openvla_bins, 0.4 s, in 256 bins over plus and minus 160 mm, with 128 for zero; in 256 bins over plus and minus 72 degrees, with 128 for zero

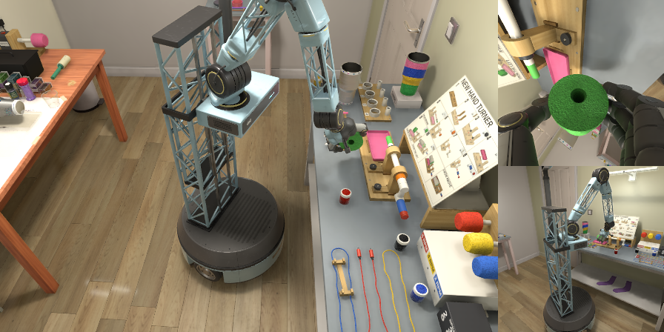R 402 -112 1491, 48 20 85, -86 32 41, 77, tips 0 -56 176, 30 46 178, 0 44 178, -30 45 178. Base. Camera 1132, -3 -71 -70

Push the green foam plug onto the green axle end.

205 100 167 128 128 128 123 128 128 128 128 128 128 128 128 128 128 128 128 128 128 128
